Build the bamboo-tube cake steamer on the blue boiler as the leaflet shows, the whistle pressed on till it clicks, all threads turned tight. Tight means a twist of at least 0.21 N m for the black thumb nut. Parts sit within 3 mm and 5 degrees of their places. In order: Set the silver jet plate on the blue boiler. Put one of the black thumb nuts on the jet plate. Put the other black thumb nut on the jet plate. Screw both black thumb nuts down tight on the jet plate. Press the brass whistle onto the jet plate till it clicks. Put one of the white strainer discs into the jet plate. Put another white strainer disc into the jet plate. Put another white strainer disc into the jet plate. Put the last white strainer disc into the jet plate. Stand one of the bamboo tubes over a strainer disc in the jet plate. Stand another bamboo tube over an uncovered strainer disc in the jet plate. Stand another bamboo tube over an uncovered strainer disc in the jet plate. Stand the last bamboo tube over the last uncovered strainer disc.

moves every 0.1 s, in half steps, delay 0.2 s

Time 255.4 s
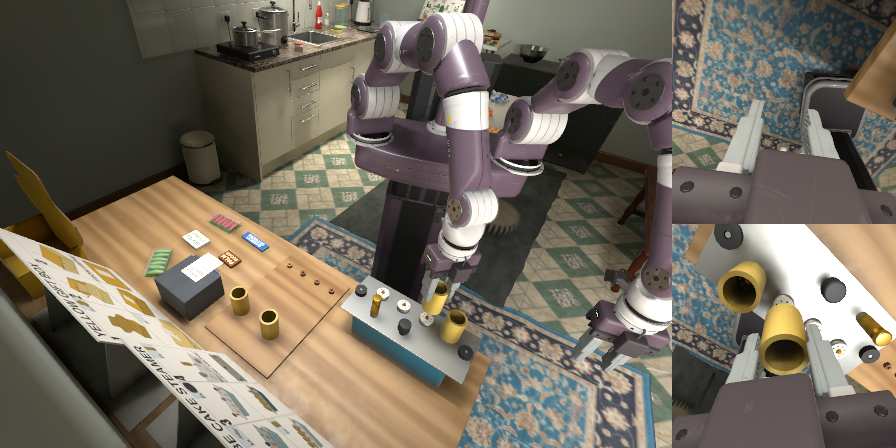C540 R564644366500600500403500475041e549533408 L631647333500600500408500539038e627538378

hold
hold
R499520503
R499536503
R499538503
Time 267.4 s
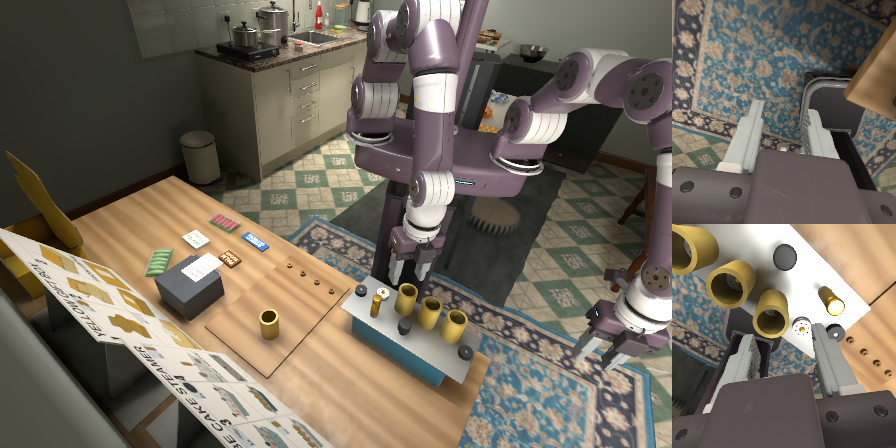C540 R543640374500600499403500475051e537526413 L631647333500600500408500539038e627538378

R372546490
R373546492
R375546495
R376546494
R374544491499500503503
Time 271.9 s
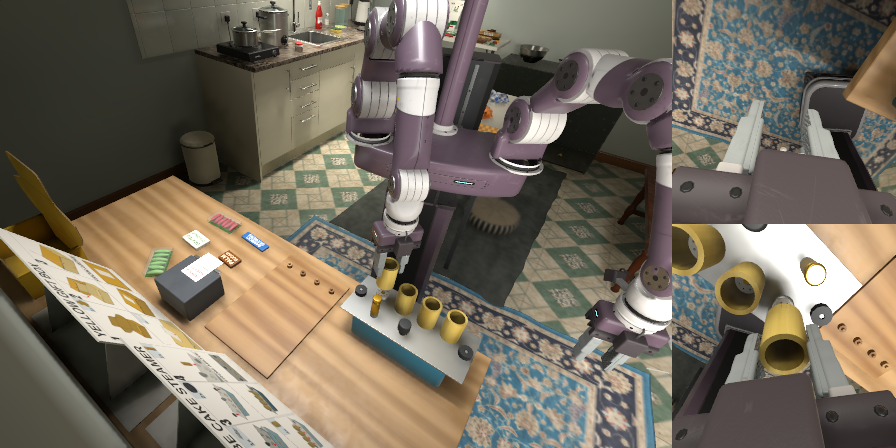C540 R540645383500600500403500475042e536527414 L631647333500600500408500539038e627538378

R501532502
R498538501
R498536501
R499530503
R500524504
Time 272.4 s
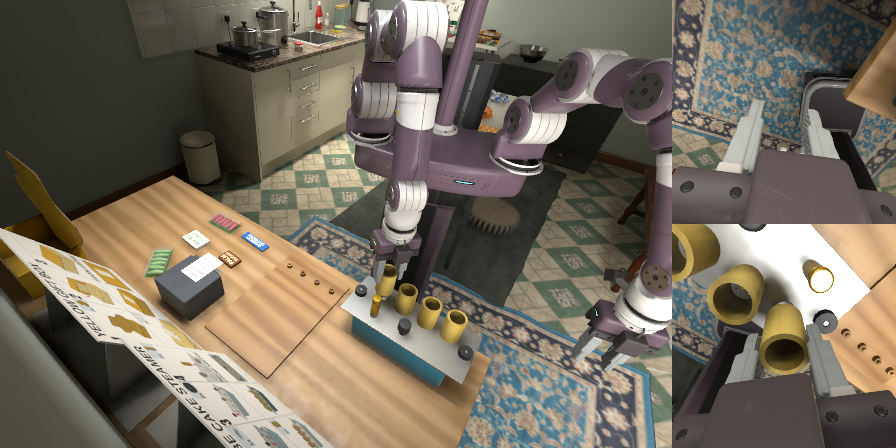C540 R540652383499600500403500475042e537532410 L631647333500600500408500539038e627538378

R499522503
R498520501
R498512501
R498506504
hold
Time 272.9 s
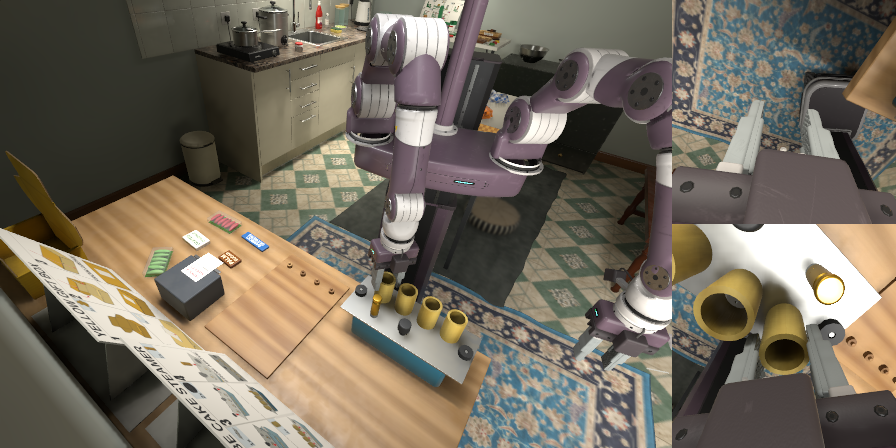C540 R540657383500600500403500475042e537536408 L631647333500600500408500539038e627538378

hold
R499502503
hold
hold
hold
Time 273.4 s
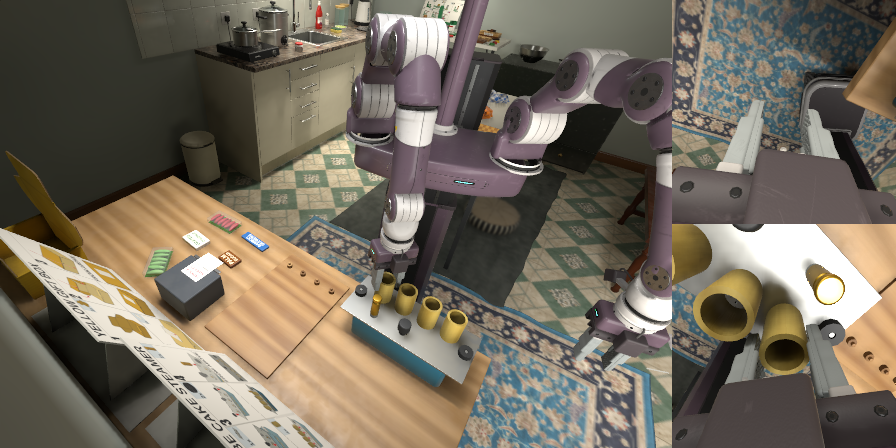C540 R540657383499600500403499475042e537536408 L631647333500600500408500539038e627538378

R498502501500500500510
hold
hold
hold
R499494503
R499472506
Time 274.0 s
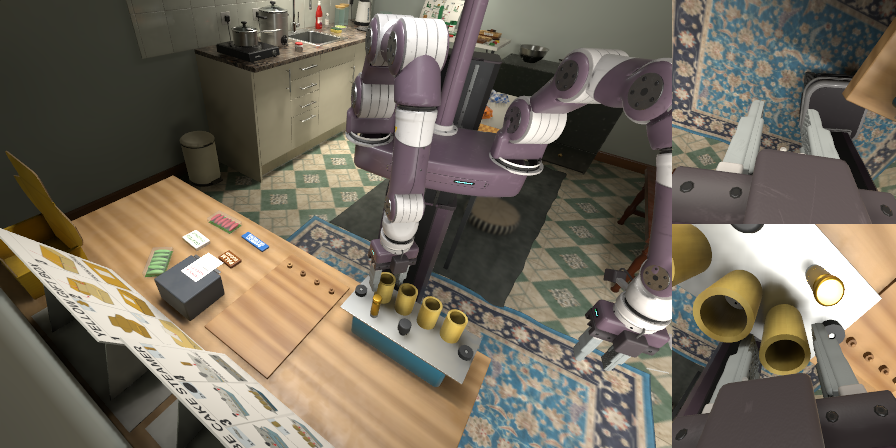C540 R540657383500600500403500475052e537536408 L631647333500600500408500539038e627538378

R493448500
R481422488
R474416481
R474432481
R479454485
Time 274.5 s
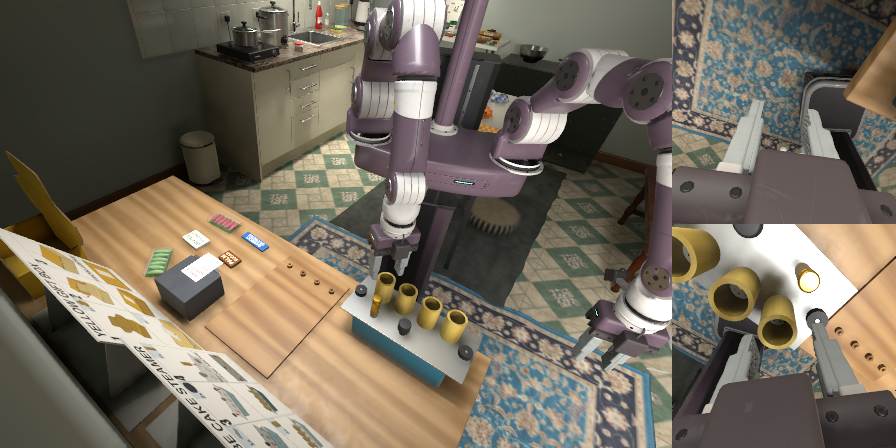C540 R538643381500600500403500475052e535528413 L631647333500600500408500539038e627538378

R489478493
hold
hold
hold
hold
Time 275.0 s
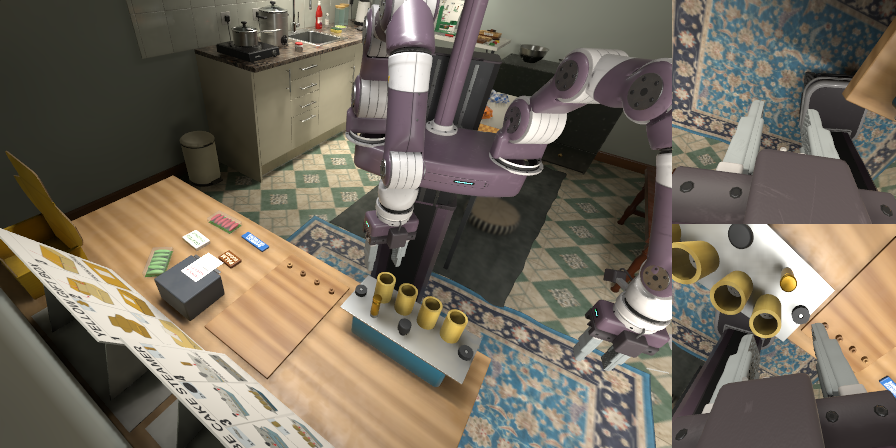C540 R535634379500600500403500475052e533521418 L631647333500600500408500539038e627538378

hold
R498502501
hold
hold
hold
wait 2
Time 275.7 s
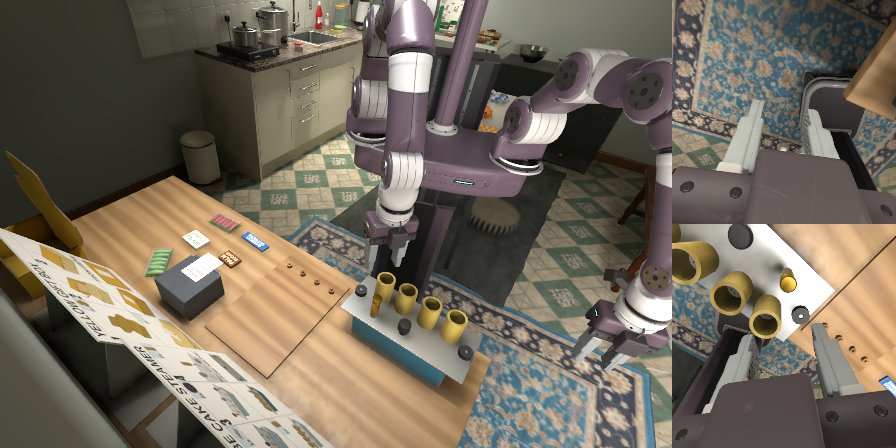C540 R535635378500600500403500475052e533521418 L631647333500600500408500539038e627538378

hold
hold
R499502503
hold
hold
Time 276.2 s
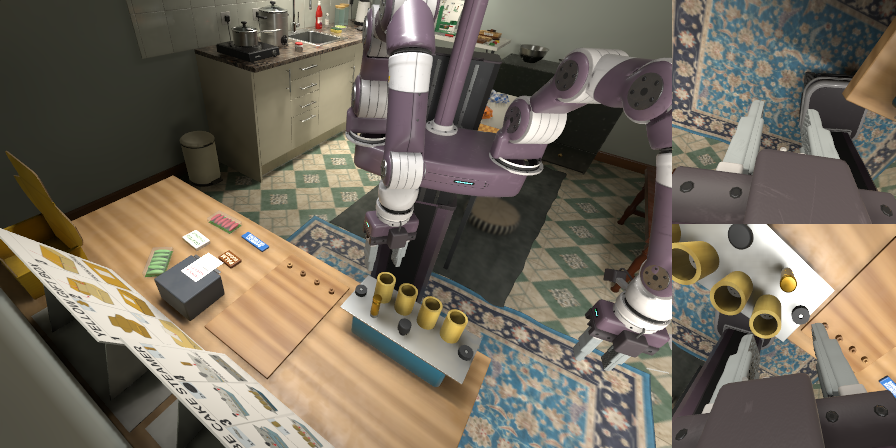C540 R535635378500600500403500475052e533521418 L631647333500600500408500539038e627538378

done
